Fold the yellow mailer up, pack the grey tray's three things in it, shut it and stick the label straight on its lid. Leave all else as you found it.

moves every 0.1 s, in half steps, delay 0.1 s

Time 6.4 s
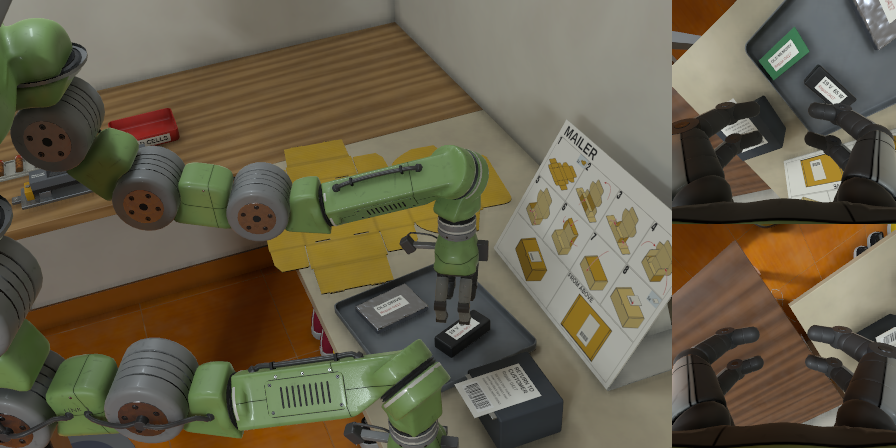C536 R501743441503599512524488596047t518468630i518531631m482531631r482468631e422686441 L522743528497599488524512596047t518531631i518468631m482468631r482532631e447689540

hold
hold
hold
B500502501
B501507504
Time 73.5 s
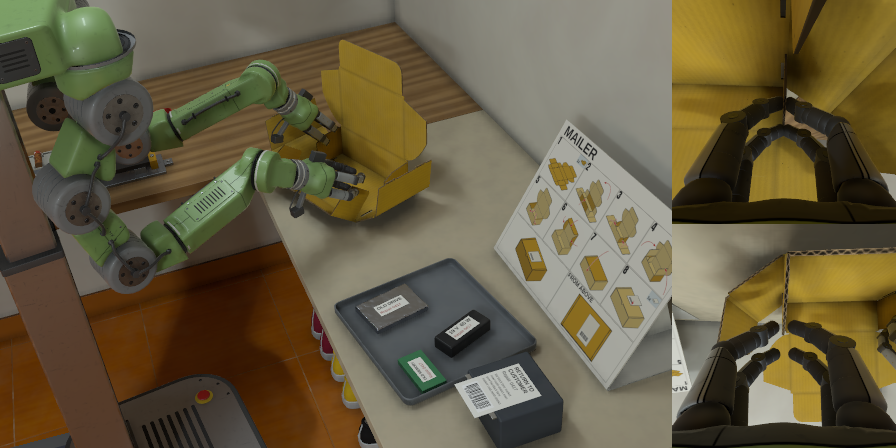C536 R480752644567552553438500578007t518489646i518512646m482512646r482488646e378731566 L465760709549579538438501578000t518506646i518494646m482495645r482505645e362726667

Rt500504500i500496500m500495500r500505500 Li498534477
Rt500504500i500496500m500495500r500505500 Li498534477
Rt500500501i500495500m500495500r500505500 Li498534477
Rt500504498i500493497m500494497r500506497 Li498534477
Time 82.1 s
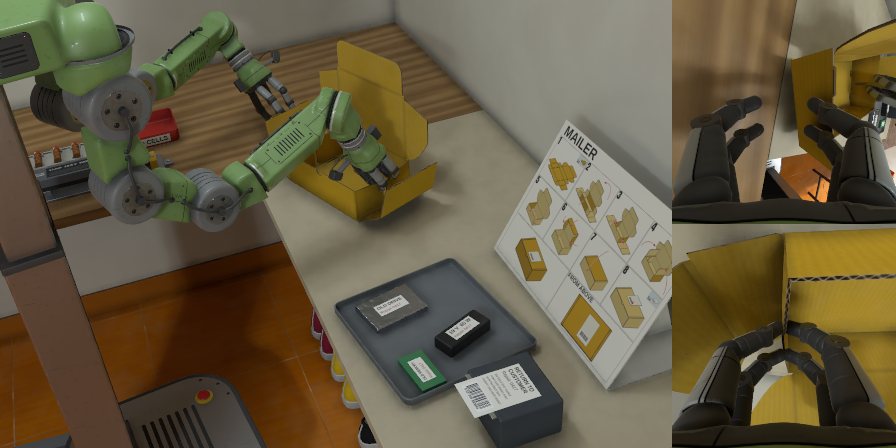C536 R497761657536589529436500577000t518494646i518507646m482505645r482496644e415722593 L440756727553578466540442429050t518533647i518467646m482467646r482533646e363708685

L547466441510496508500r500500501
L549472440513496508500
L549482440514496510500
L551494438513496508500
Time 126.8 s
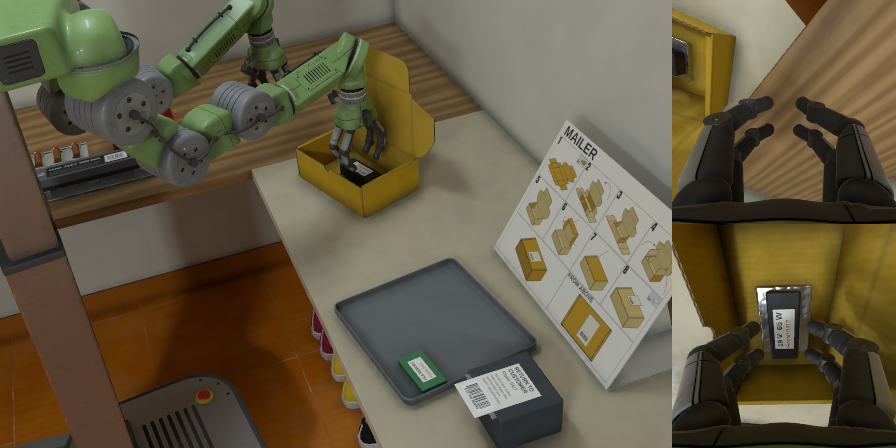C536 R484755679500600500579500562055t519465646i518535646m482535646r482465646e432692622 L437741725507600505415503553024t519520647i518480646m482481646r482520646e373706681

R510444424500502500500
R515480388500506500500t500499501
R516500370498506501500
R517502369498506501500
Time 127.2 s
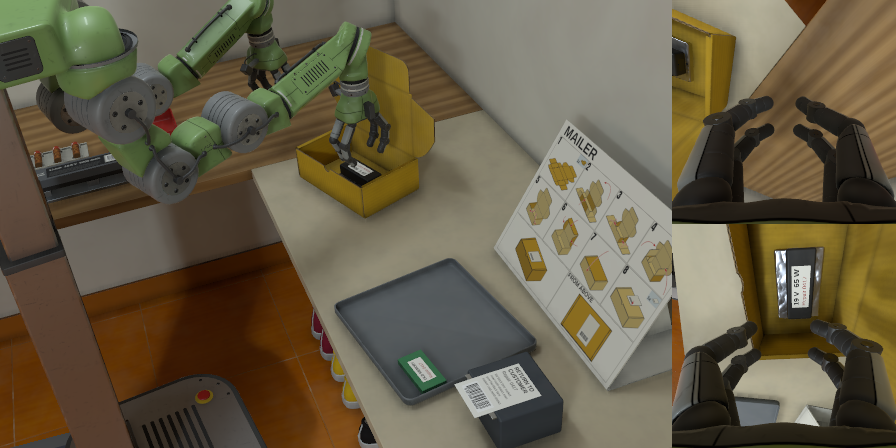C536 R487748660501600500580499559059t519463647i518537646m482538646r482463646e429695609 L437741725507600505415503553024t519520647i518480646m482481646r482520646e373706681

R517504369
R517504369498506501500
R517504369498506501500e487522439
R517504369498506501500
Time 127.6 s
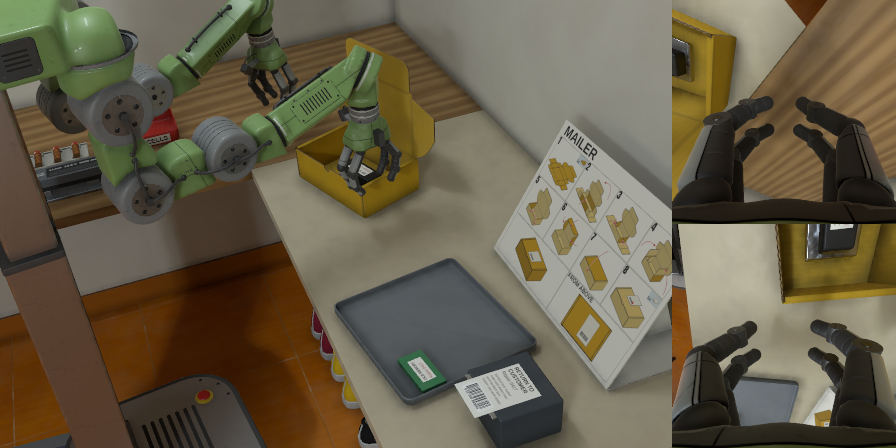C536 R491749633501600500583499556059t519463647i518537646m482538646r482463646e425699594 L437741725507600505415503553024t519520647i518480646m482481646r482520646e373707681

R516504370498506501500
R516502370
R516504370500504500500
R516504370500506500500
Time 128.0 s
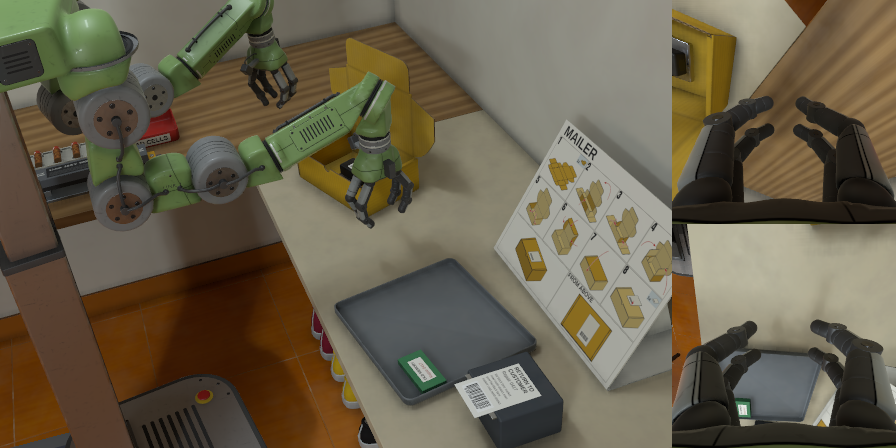C536 R495749609500600501584500554059t519463647i518537646m482538646r482463646e423701586 L437741725507600505415503553024t519520647i518480646m482481646r482520646e373707681

R517504372497506499500
R517504372497506499500e509512463
R517504372497506499500
R517502372
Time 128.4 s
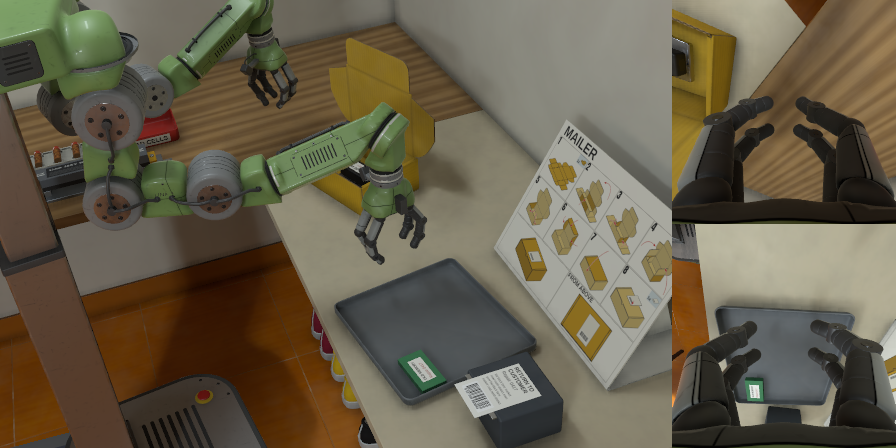C536 R499751578500600501587500550059t519463647i518537646m482538646r482463646e424704575 L437741725507600505415503553024t519520647i518480646m482481646r482520646e373707681

R515502373498504501500
R515502373500506500500
R516504375499506498500
R516504375499506498500
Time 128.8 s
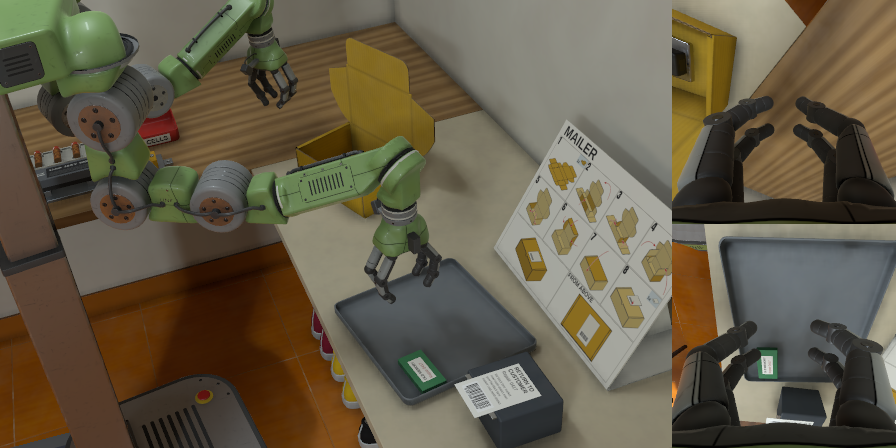C536 R503752551500600501588500547059t519463647i518537646m482538646r482463646e429703565 L437741724507600505415503553024t519520647i518480646m482481646r482520646e373707681

R518502374497506499500
R516502382
R509500425
R501498473499502498500
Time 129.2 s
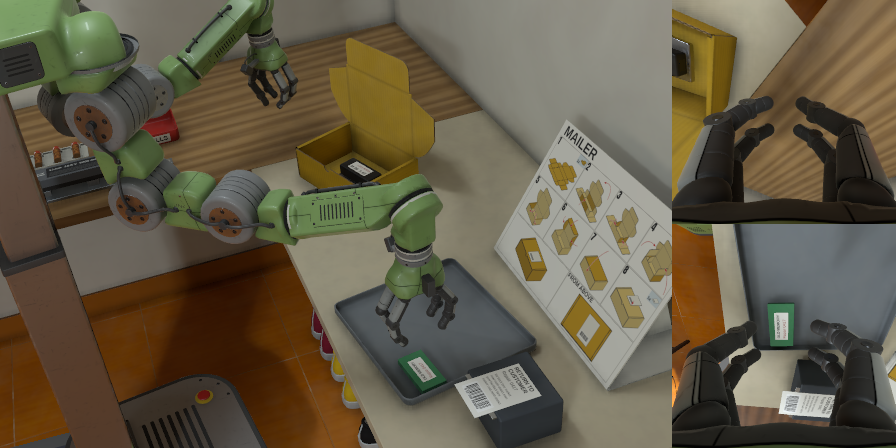C536 R506753528499600501590500544059t519463647i518537646m482538646r482463646e435701555 L438741724507600506415503553024t519520647i518480646m482481646r482520646e373707681

hold
hold
hold
hold
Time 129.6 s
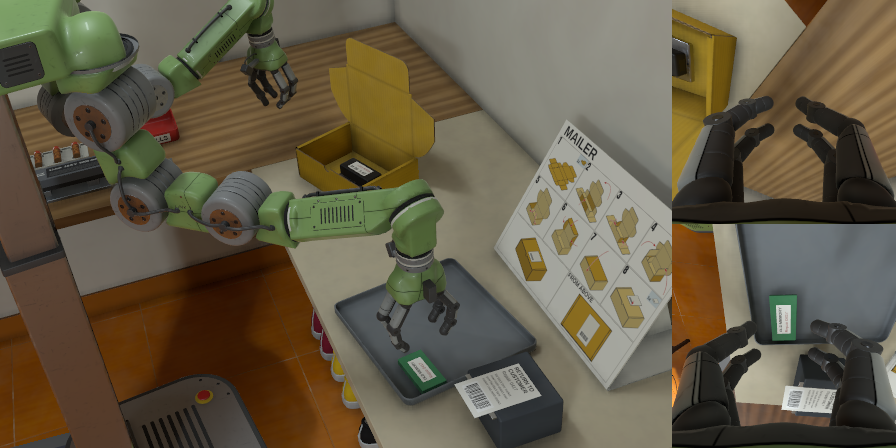C536 R506752528500600500590500544059t519463647i518537646m482538646r482463646e435702555 L437741724507600505415503553024t519520647i518480646m482481646r482520646e373707681

R499498503
hold
hold
hold
R497534499
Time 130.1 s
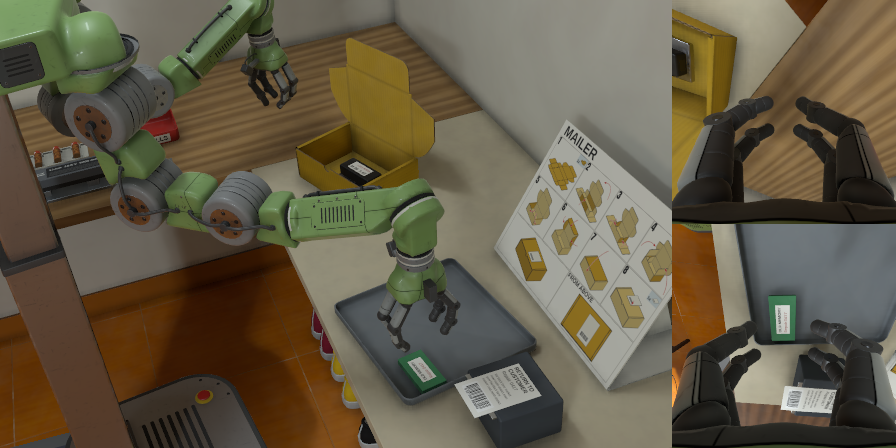C536 R507753528500600500590500544059t519463647i518537646m482538646r482463646e435702556 L438741724507600506415503553024t519520647i518480646m482481646r482520646e373707681

R498570497499502498500
R497582495
R497570495499502498500
R496558498
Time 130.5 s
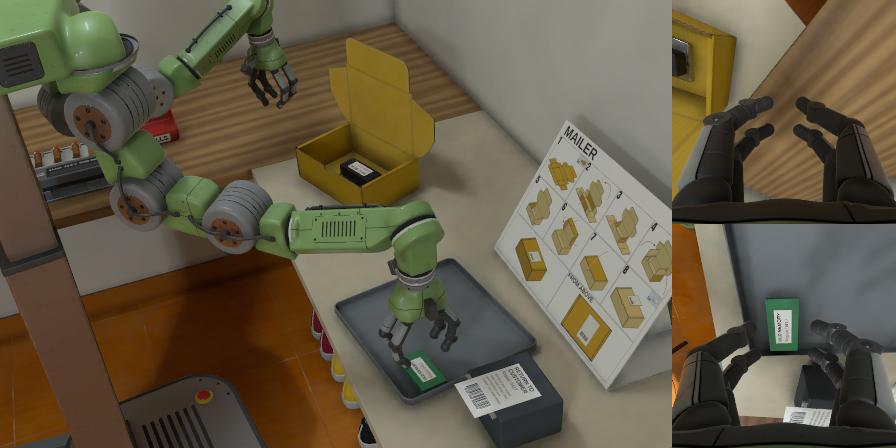C536 R507766528500600500590500543059t519463647i518537646m482538646r482463646e434709556 L438741724507600505415503553024t519520647i518480646m482481646r482520646e373707681

R497546499
R498524501
hold
hold
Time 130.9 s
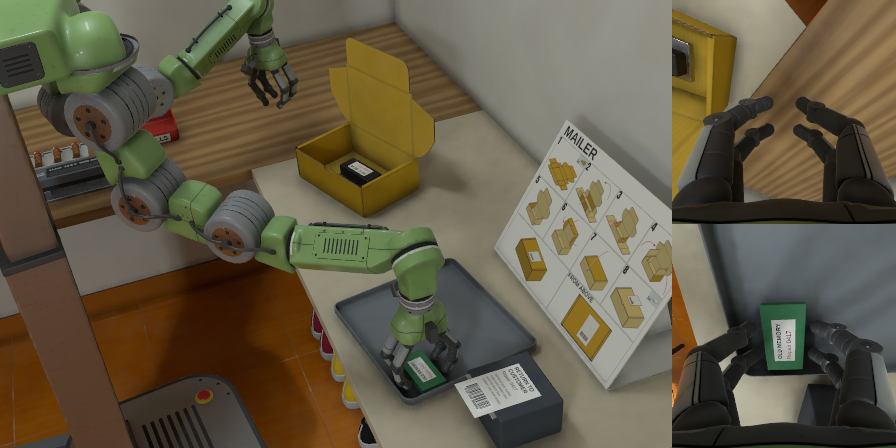C536 R507774527500600500591500542059t519463647i518537646m482538646r482463646e434711556 L437741724507600506415503553024t519520647i518480646m482481646r482520646e373707681

Rt500503500i500498501m500498501r500502501
Rt500509500i500492501m500492501r500508501
Rt500512499i500488500m500488500r500512500
Rt500502500i500497500m500497500r500503500
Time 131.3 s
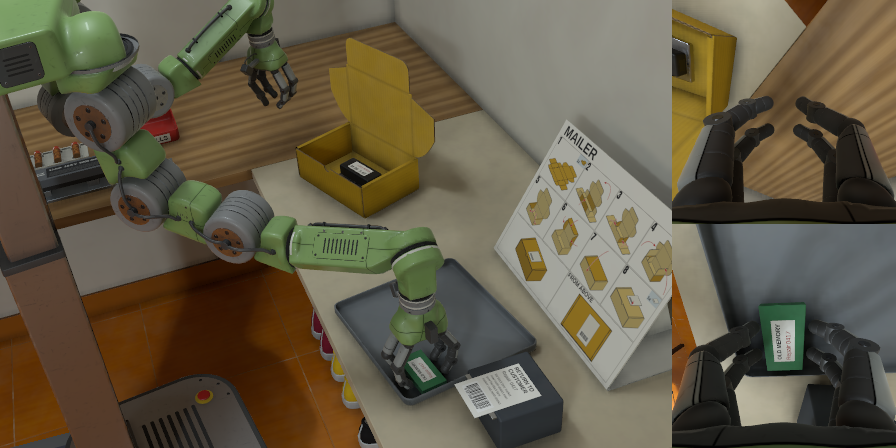C536 R506774528500600500591500542050t519468647i518534647m482534647r482466647e434711556 L437741724507600506415503553024t519520647i518480646m482481646r482520646e373707681

Rt500505498i500493498m500493498r500507498
Rt500508498i500488497m500489497r500511497
Rt500510498i500486497m500487497r500513497
Rt500509498
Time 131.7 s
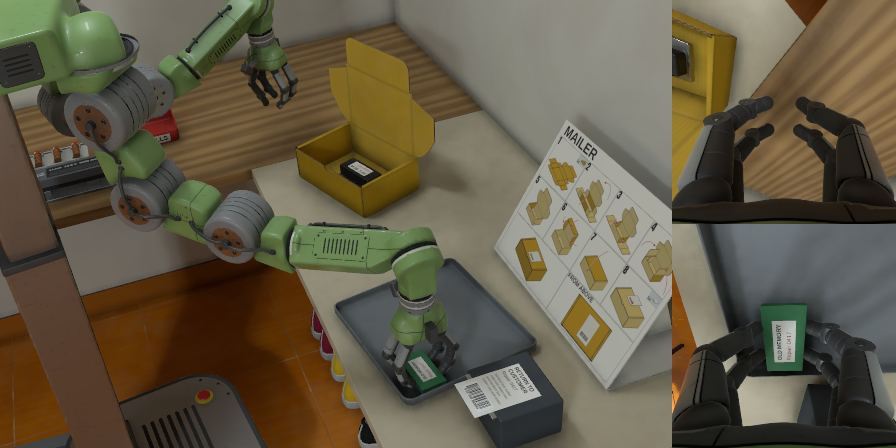C536 R506774528500600500591500542043t519471646i518530646m482530646r482471646e434711556 L437741724507600506415503553024t519520647i518480646m482481646r482520646e373707681

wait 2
R498492501
R498454501
R496412501
R496388501
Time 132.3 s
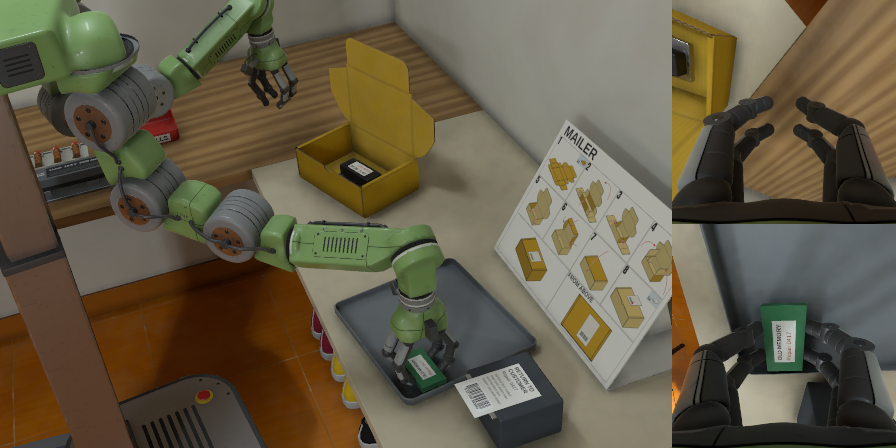C536 R507768528501600500591500542043t519471646i518530646m482530646r482471646e434708556 L438741724507600506415503553024t519520647i518480646m482481646r482520646e373707681

R496394501
R498430501
hold
hold
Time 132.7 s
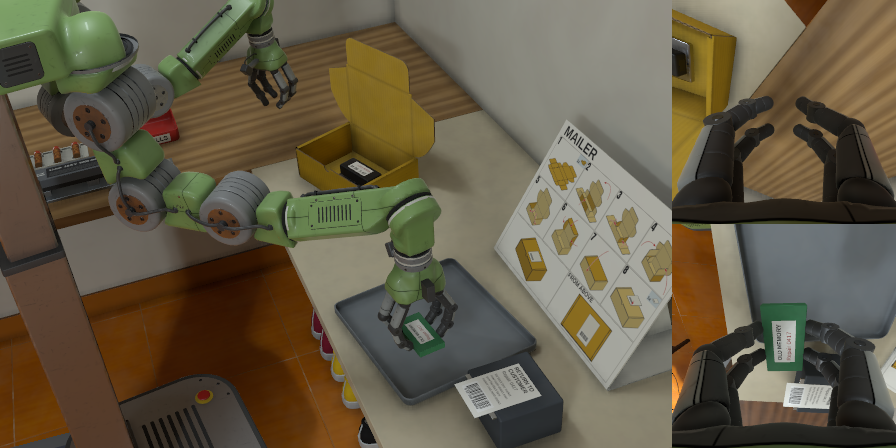C536 R506751528501600500591499542043t519471646i518530646m482530646r482471646e435701555 L437741724507600505415503553024t519520647i518480646m482481646r482520646e373707681

hold
R490498554500498500500
R481496610500496500500
R476496635500494500500
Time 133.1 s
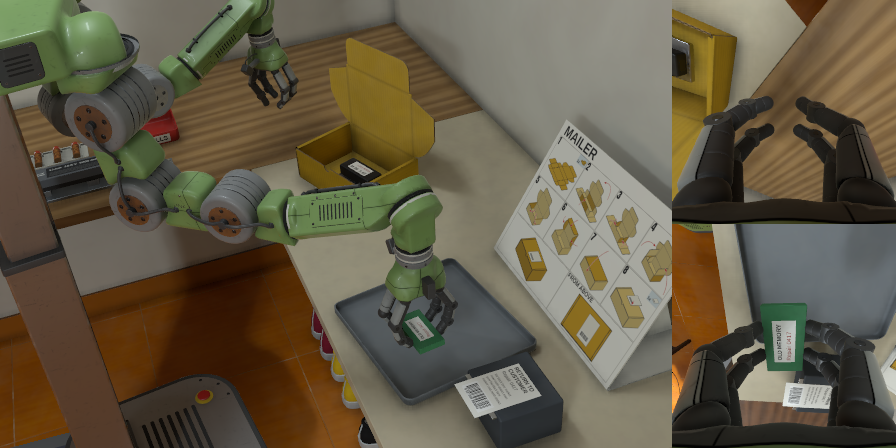C536 R506751531500600500590500543043t519471646i518530646m482530646r482471646e434701557 L438741724507600506415503553024t519520647i518480646m482481646r482520646e373707681

R479496636500494500500
R479498633501494502500
R481498632501494502500
R481500632503494501500e481502544
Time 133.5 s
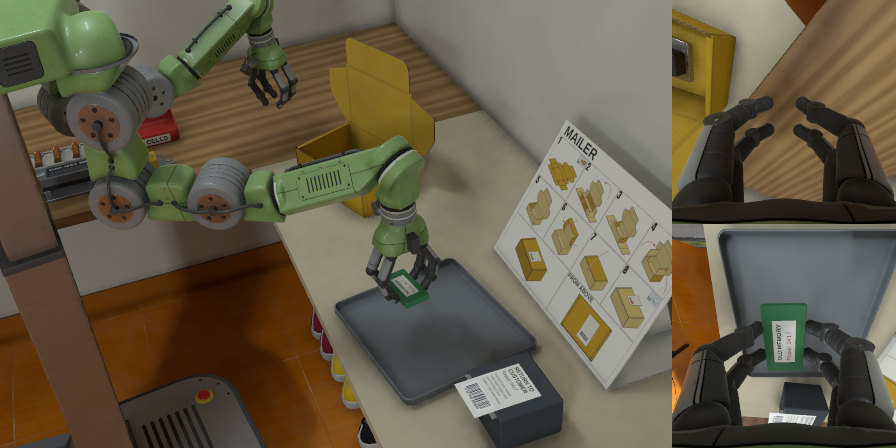C536 R501751563500600499588500547043t519471646i518530646m482530646r482471646e425702571 L437741725507600505415503553024t519520647i518480646m482481646r482520646e373707681

R481500632503494501500e487514542 Le501500502
R479498633503494501500e491510542
R479496633500494500500e497500543
R479496633500494500500e501492542
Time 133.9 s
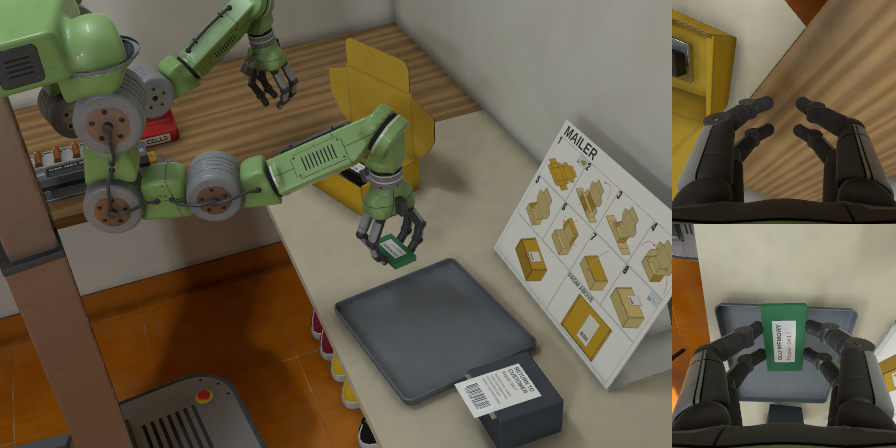C536 R498751587500600499586500550043t519471646i518530646m482530646r482471646e422703578 L437741724507600505415503553024t519520647i518480646m482481646r482520646e373707681

R479498633503494501500e505490544
R480498630503494501500e511490546
R480500630e514490551
R480498630502496499500e517488556
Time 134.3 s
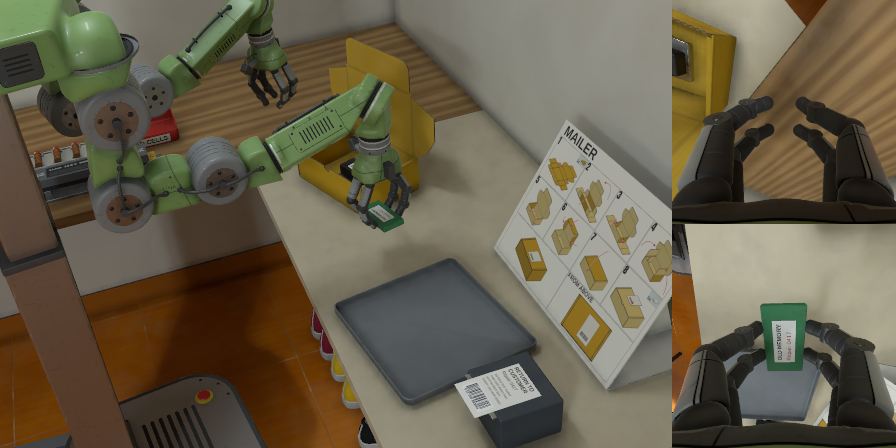C536 R493751619500600499584500554043t519471646i518530646m482530646r482471646e424701590 L437741724507600505415503553024t519520647i518480646m482481646r482520646e373707681

R480498630502494499500e519484559
R480498630503494501500e523482564
R481498629503494501500e523482568
R481496629502494499500
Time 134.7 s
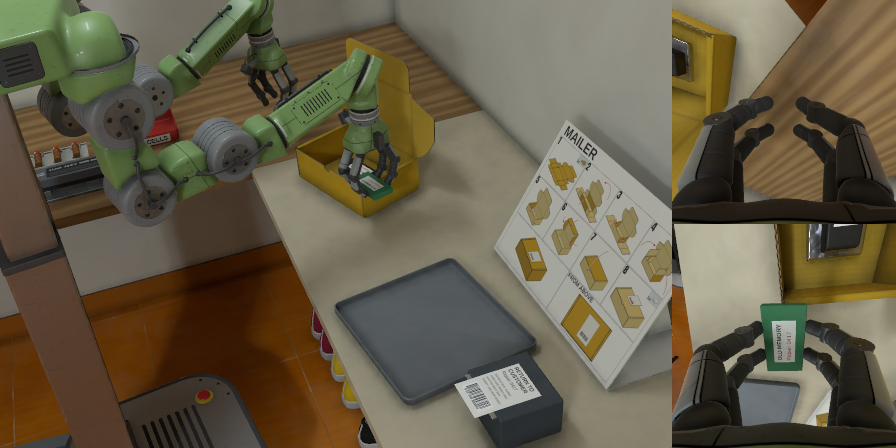C536 R489751647500600499582501557043t519471646i518530646m482530646r482471646e428697604 L437741725507600506415503553024t519520647i518480646m482481646r482520646e373707681

R480496630502494499500
R480496630502494499500
R483496621502494499500
R490496576
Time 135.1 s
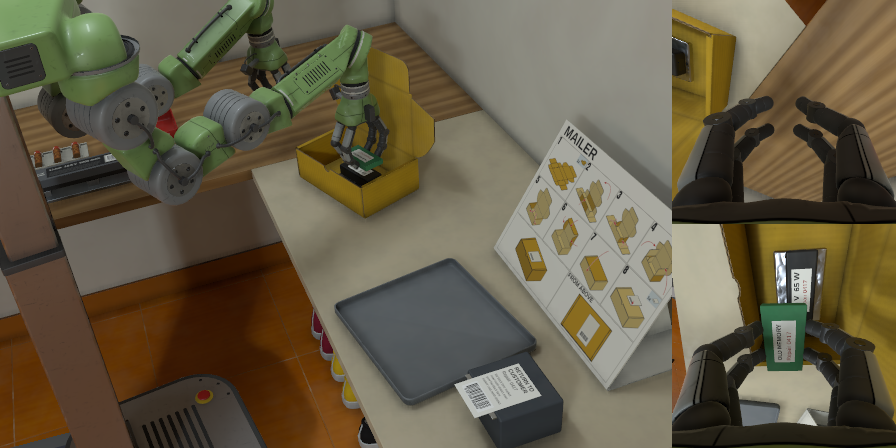C536 R485750675500600498579501561043t519471646i518530646m482530646r482471646e432690622 L437741725507600506415503553024t519520647i518480646m482481646r482520646e373707681

R496496527
R499498498504500499500
R500498493
hold
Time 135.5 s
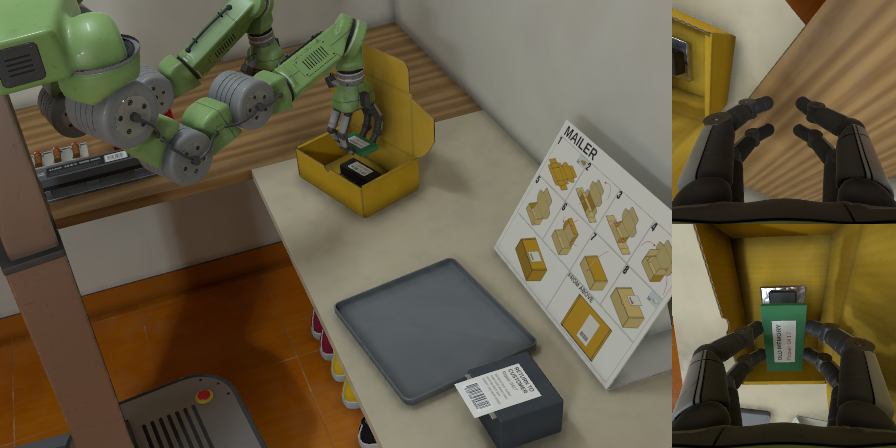C536 R484750681500600499579500562043t519471646i518530646m482530646r482471646e433689623 L437741725507600505415503553024t519520647i518480646m482481646r482520646e373707681

hold
hold
hold
R499498496
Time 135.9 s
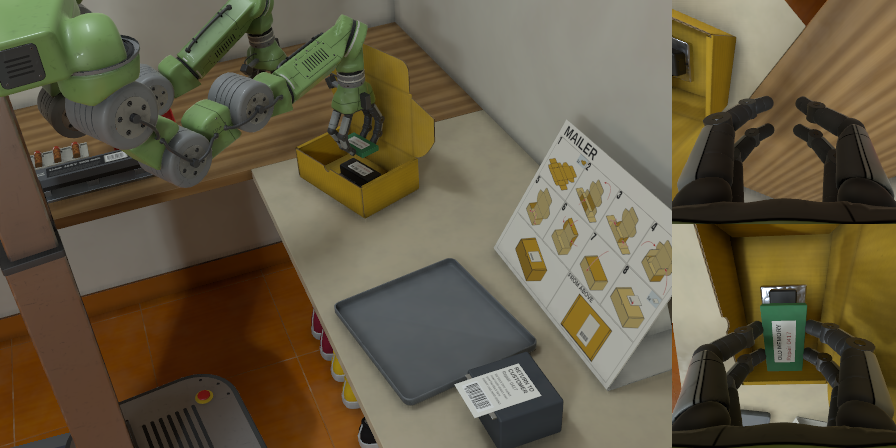C536 R484750681500600500579500562043t519471646i518530646m482530646r482471646e433689623 L437741725507600505415503553024t519520647i518480646m482481646r482520646e373707681

hold
hold
hold
hold
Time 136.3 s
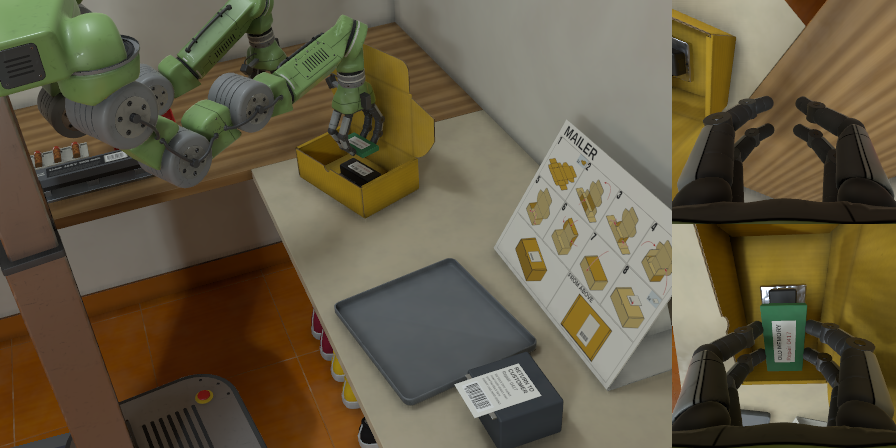C536 R484750681500600500579500562043t519471646i518530646m482530646r482471646e433689623 L437741725507600505415503553024t519520647i518480646m482481646r482520646e373707681

R498536497
R498570494
R497572492
R499548496t500507498i500491498m500491498r500509498
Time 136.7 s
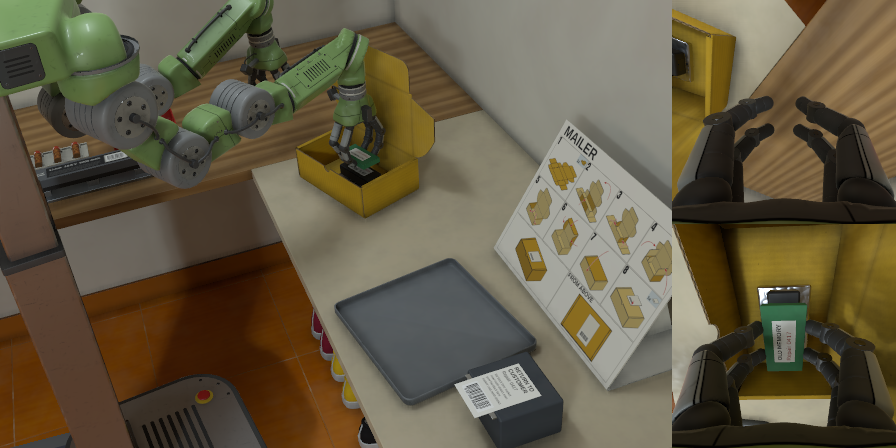C536 R484761681500600500579500562043t519471646i518530646m482530646r482471646e433694623 L437741725507600505415503553024t519520647i518480646m482481646r482520646e373707681

R498526497t500502500i500497500m500497500r500503500
Rt500499500i500501500m500501500r500499500
Rt500499500i500501500m500501500r500499500
Rt500498500i500502500m500502500r500498500
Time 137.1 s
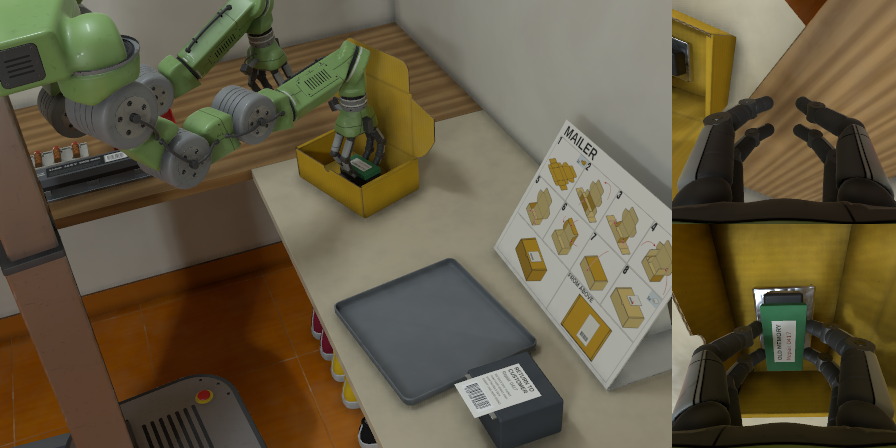C536 R484764681500600500579500562046t519470647i518531647m482531646r482469646e433695623 L437741725507600505415503553024t519520647i518480646m482481646r482520646e373707681

Rt500498500i500502500m500502500r500498500
Rt500496500i500504500m500504500r500496500
Ri500503500m500503500r500497500
Rt500497500r500497500
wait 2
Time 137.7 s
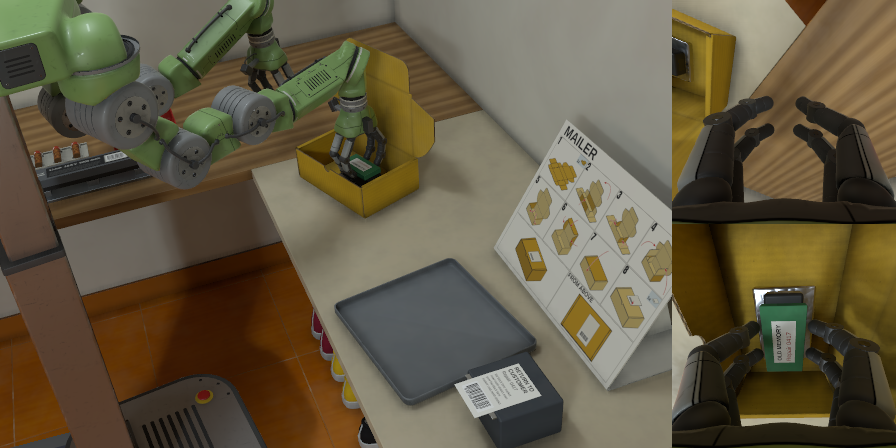C536 R484765681500600500579500562054t519465646i518535647m482535646r482466646e433696623 L437741725507600505415503553024t519520647i518480646m482481646r482520646e373707681

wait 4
R498498497
hold
hold
hold
R498450497e501492502 L511494502509530496500e503498501
R501406494500496500500t500503500i500497500m500497500r500503500 L524490508521558491500
R512404478499478496500t500508500i500492500m500492500r500508500 L529486512526570488500
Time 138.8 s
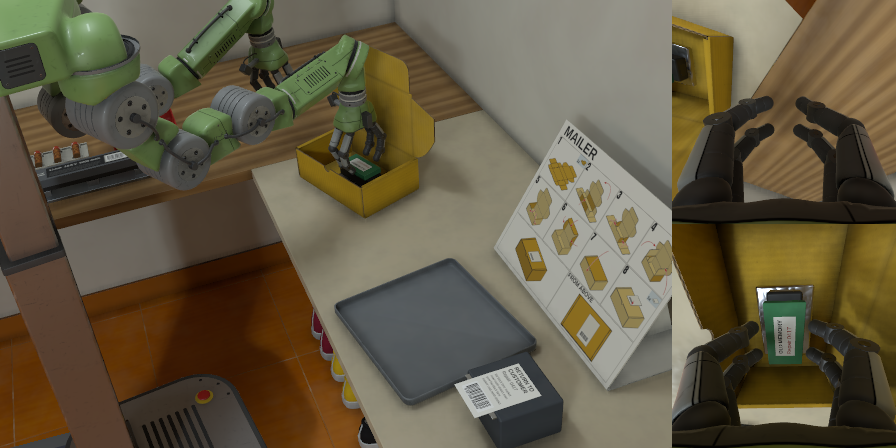C536 R484758681501600500579500562054t519465646i518535647m482535646r482465646e432695623 L439741726510599508424502565024t519520647i518480646m482481647r482520646e373707681

R525432455497456492500t500512500i500488500m500488500r500512500 L527486511524566489500
R539458439496436491500t500512500i500488500m500488500r500512500e503496486 L516492506516542495500e507528503
R548476428497424488500t500502500i500497500m500497500r500503500 L506496498
R551484421497418488500t500506499i500491498m500492498r500508498
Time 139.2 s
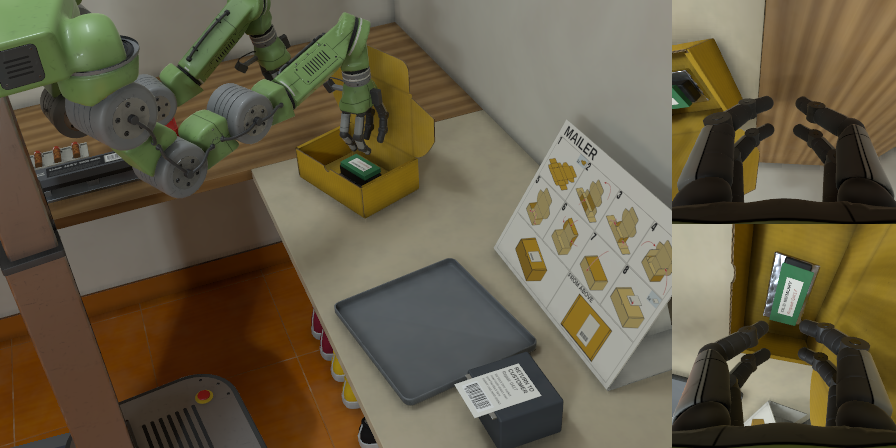C536 R492745669508600500545496589030t519478647i518523647m482523646r482477646e432693616 L444739728520597516453495588024t519520647i518480646m482481647r482520646e374714681

R552484418496416486500t500502500i500497500m500497500r500503500
R550486420496416486500t500504499i500495499m500496499r500504499
R549488421496416486500t500501501i500500501m500501501r500499501
R550486422497416485500t500502500i500498500m500498500r500502500
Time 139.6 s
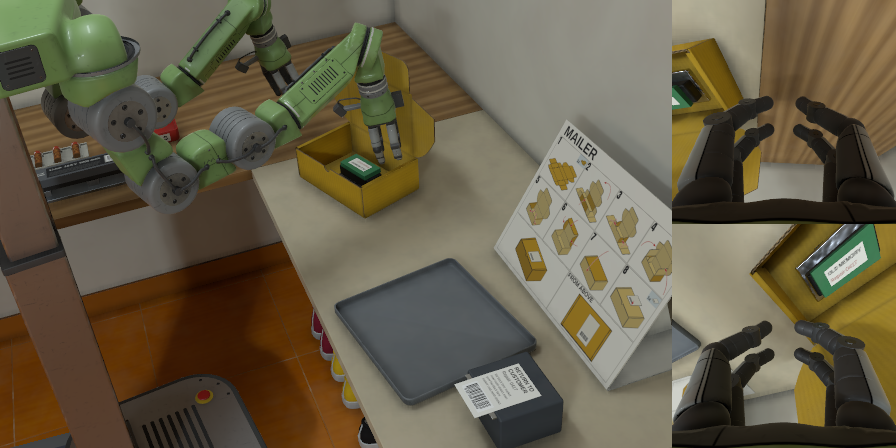C536 R502742655515599505493497600024t519480646i518519646m482520646r482480646e433699608 L444739728520597516453495588024t519520647i518480646m482481647r482520646e374714680

R552486423497416485500t500505499i500493498m500493498r500507498
R553486420496416486500t500499500i500501500m500500501r500500501
R547486426496422486500i500502501m500502501
R530490454498450489500t500497501
